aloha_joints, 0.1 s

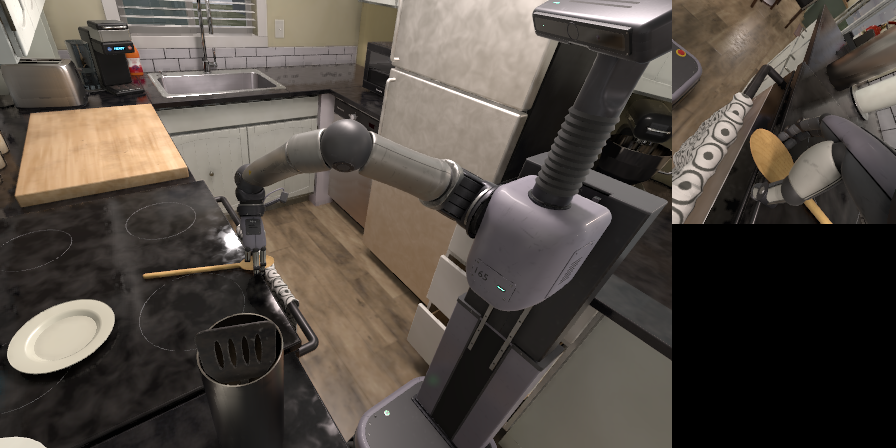R joints 119 15 -50 83 -112 79 26, 429 -409 16, 3 -12 -99, 32 94 -10, 56, tips 13 5 104, 20 75 105, 5 74 105, -8 34 55. Torso joints 822. Camera 661 198 599, -49 -64 -59, -83 56 8
[2.079, 0.263, -0.877, 1.444, -1.954, 1.374, 0.454, 0.70, 0.013, 0.005, 0.104, 0.020, 0.075, 0.105, 0.005, 0.074, 0.105, -0.008, 0.034, 0.055, 0.822]

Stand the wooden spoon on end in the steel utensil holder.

[2.080, 0.261, -0.880, 1.446, -1.955, 1.372, 0.453, 0.59, 0.013, 0.010, 0.104, 0.020, 0.070, 0.105, 0.005, 0.069, 0.105, -0.008, 0.034, 0.056, 0.822]
